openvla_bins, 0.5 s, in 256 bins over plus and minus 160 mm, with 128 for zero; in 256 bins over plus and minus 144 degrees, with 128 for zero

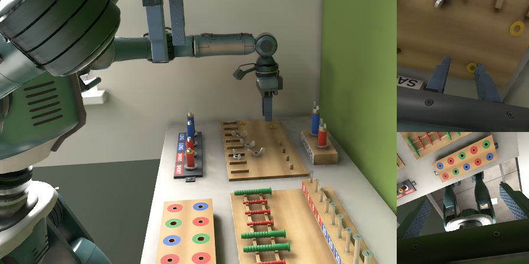R -42 -132 646, 7 93 36, -18 36 -91, 110. L 205 -52 1284, 7 94 34, 0 -35 94, 39. Base. Camera 1333, -7 -93 -36

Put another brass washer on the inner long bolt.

128 128 128 128 128 128 255 144 131 146 128 128 128 91 128 128 128
